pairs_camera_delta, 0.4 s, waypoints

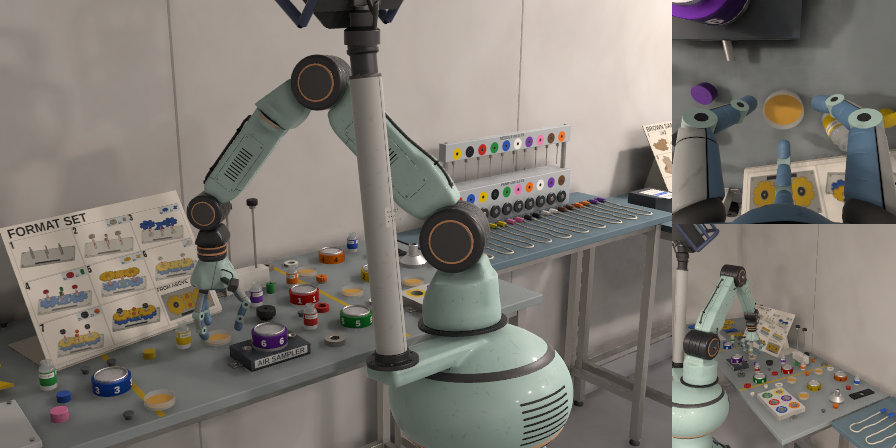R -249 212 1664, 2 96 27, -100 4 -7, 70, tips 0 -43 147, 37 21 147, -37 21 147. Base. Camera 1539, -2 -96 -27

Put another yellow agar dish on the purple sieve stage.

position x=+1 y=+4 z=+2 rotation rx=-0.1 ry=-0.6 rz=+0.4 grip=+1 thumb thumb_x=+0 thumb_y=+0 thumb_z=+0 index index_x=+0 index_y=+0 index_z=-1 middle middle_x=-1 middle_y=+0 middle_z=+0 | base forward=+0 left=+0 turn_left=+0.0
